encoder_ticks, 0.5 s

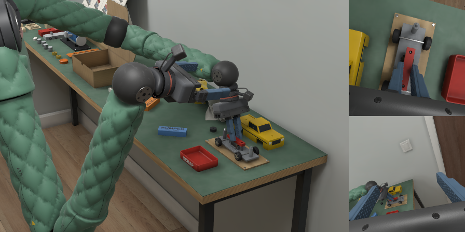R joints 8 16 45 144 -114 88 -3, 538 -465 441, 92 33 -20, 29 -93 -21, 110. L joints 61 24 -79 89 -111 67 -17, 804 -70 55, 7 -35 -93, -98 -21 0, 15. Torso joints 824. Base. Camera 71 -1605 935, 29 85 -43, 95 -32 0
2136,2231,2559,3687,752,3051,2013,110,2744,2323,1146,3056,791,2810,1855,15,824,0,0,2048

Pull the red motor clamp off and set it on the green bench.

2136,2231,2558,3686,751,3050,2012,110,2761,2329,1155,3075,804,2832,1866,0,824,0,0,2048
